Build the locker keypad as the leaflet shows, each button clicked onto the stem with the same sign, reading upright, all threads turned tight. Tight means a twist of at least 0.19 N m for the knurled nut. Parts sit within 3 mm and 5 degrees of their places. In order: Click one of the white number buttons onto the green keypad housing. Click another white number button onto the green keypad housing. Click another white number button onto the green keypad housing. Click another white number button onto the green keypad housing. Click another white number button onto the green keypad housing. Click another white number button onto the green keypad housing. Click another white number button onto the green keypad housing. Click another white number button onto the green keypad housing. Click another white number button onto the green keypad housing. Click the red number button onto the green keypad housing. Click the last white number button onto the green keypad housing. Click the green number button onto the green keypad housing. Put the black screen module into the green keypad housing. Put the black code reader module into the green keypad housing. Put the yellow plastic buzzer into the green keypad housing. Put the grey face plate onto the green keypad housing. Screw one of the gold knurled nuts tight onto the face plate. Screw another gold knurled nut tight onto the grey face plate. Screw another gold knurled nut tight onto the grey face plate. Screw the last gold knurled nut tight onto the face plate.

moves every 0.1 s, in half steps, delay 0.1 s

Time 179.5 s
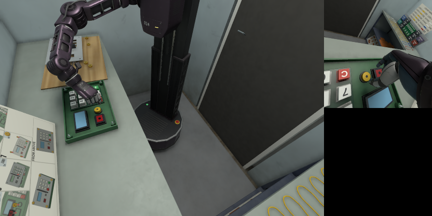C550 R429641372500600501593500464025t512513605i513566606m505536565r492534556l482534549e406574439

Rt500479500i505519500m499537540
Rt500481498i503516498m500549532l500499501
Ri504510498m501539515
Rm501523501
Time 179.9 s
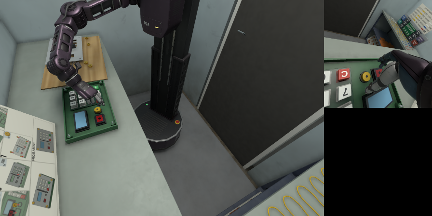C550 R429641372500600501593500464080t512492604i518587605m504580606r492534556l482533550e406574439

Rm501509499
hold
R496492507500502500500t500511501i500488500m500489500
R483478521500504500500
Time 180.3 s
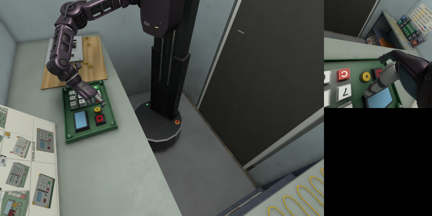C550 R429641372500600501593500464081t512492604i520585606m505587606r492534556l482533550e406574439

R458474545498510501500t500514501i500489500m500489500
R433482573498516501500t500511500i500490500m500489500
R414494593500522500500t500511500i500488500m500488500e441482602
R408498600500522500500t500511500i500489500m500488500e448484606
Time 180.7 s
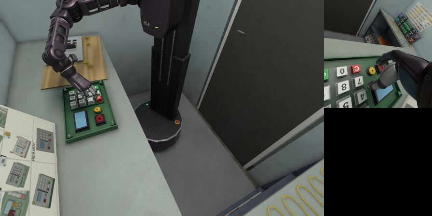C550 R417637384500600500589500455049t512508605i520569606m505571606r492534556l482533550e396571454

R408498600500524500500t500503500i500501500m500499500e458486609
R409498600500522500500t501508499i500499500m500497499r500500498l501500499e468492609
R409500598502522499500t500503500i500498500m500497500r500500499l501500500e478494601
R406500601502522499500t500500499i500498500m500498500r501500500e486494597
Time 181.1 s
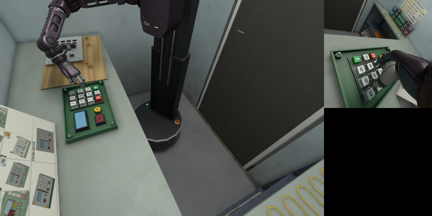C550 R398637404500600500581500442036t513516604i520565606m505565605r492534555l482533550e389569475

R407498599500522500500t500504499i500496499m500496499r500501500l500500499e492492590
R409498598501522502500t500502500i500498500m500499500r500500501l500501500
R409500598501524502500t500507499i500496499m500497499r499500499l500500499
R408500600500524500500t500498500i500501500m500501500r500500501l500500501
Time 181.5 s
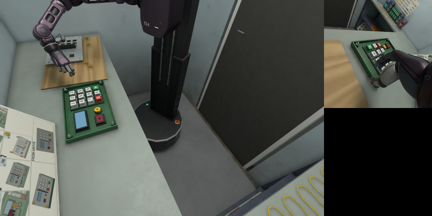C550 R380637423500600500571500430030t513519604i520561605m505562605r492534555l482533549e388568491

R406500601500524500500t500498500i500501500m500500501
R407498599502522499500m500501501
R416498588502520501500e506498528
R436500570501516502500t500499501e502498516
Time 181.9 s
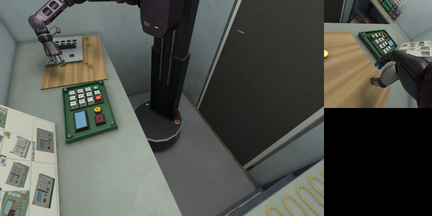C550 R364637440500600500561500421033t513517604i520562605m505563606r492534556l482533550e390568500

R464500541501510502500
R484500519
hold
hold
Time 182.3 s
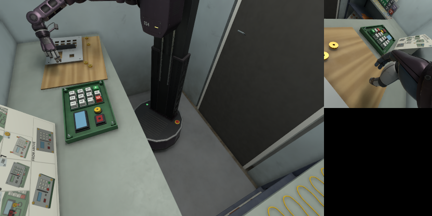C550 R357637448500600500556500417034t513516605i520562605m505563606r492534556l482533550e390568502

hold
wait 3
R503498497
hold
hold
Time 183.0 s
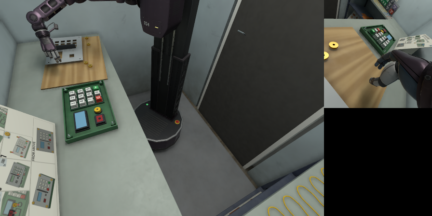C550 R357637447500600500556500417034t513516605i520562605m505563606r492534556l482533550e390568502

hold
B500499499
B499494490
B498483473
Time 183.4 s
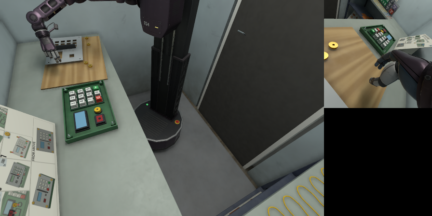C550 R357637447500600500556500417034t513516605i520562605m505563606r492534556l482533550e390568502

B497472454
B495464442
B494460436
B494461438
